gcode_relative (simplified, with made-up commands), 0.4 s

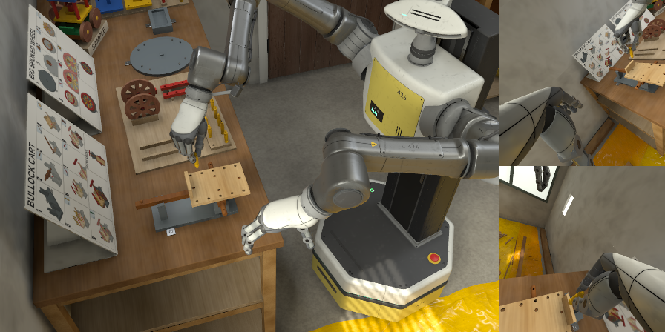R 725 -43 224, 3 3 -100, 85 53 4, 1, tips 16 37 134, 18 60 136, 7 49 68, -11 47 60. L 688 321 293, 0 0 -100, -86 52 0, 104, tips 9 10 133, 25 -112 135, 7 -113 135, -11 -113 131. Base. Camera 996 826 1174, -29 -60 -74, -88 47 -3

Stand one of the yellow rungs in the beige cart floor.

T1 G91 G1 X20.4 Y31.3 Z-41.1 A0.0 B0.0 C0.0 S0.2
T2 G91 G1 X0.1 Y0.6 Z-0.2
